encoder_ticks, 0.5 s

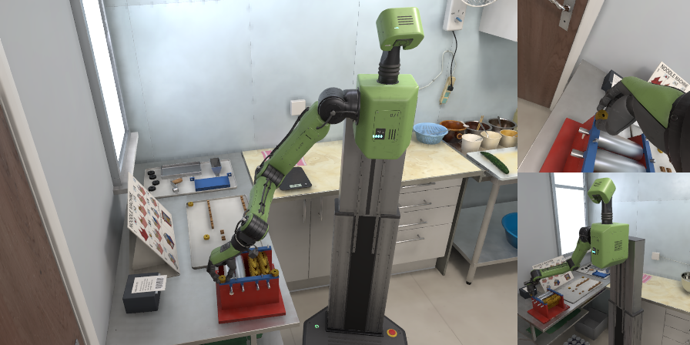R joints -1 39 92 -86 84, 407 -506 1000, -1 -4 -100, 14 -99 4, 16, tips 15 32 124, 25 62 126, 6 63 125, -10 41 58. Torso joints 934. Base. Camera 1412 -212 1973, -86 -14 -49, -14 99 -3
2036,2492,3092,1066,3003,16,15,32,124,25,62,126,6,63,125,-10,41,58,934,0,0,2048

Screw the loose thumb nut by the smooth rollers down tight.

2102,2467,3039,962,3112,0,18,61,111,21,44,119,6,49,118,-10,42,56,934,0,0,2048
